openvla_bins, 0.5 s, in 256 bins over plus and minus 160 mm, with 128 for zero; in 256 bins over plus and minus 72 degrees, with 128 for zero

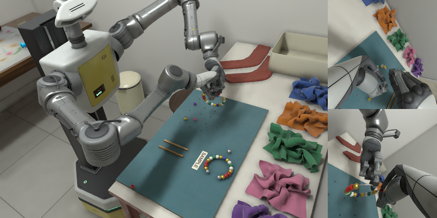R 219 -58 1031, 60 65 47, 71 -70 8, 0, tips 18 40 122, 19 63 123, 7 48 68, -11 47 60. L 195 -79 1055, -42 76 -50, -68 -62 -39, 1, tips 17 -39 134, 17 -63 135, 7 -49 68, -11 -47 60. Camera 786, -11 -75 -65

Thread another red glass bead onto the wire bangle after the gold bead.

130 126 130 128 128 128 0 128 127 129 128 128 128 128 128 128 128 128 128 128 128 128 128 128 128 0 128 128 128 128 128 128 128 128 128 128 128 128
